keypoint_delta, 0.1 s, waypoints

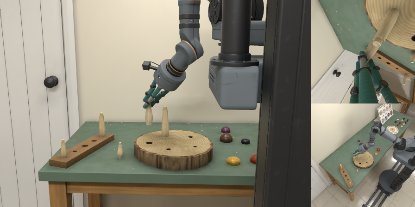R -30 280 1260, -47 70 54, 47 71 -52, 21. Base. Camera 1274, 0 22 98, 100 0 0

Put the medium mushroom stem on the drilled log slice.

R498507450507514487488485509
